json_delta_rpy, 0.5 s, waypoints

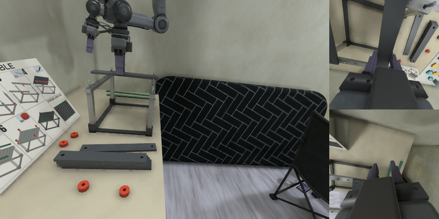R 373 -312 302, 20 -10 -98, -1 -100 10, 36. L 270 49 259, 0 0 -100, 34 94 0, 39. Base. Camera 393 688 381, -44 -80 -40, -89 44 12

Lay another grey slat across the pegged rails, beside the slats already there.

{"right": {"position": {"x": -0.6, "y": -0.1, "z": -0.1}, "rotation": {"roll": 0.1, "pitch": 0.0, "yaw": 0.0}}, "left": {"position": {"x": -43.3, "y": -112.0, "z": -16.1}, "rotation": {"roll": 0.1, "pitch": -0.1, "yaw": -2.6}, "grip": 0.00}}
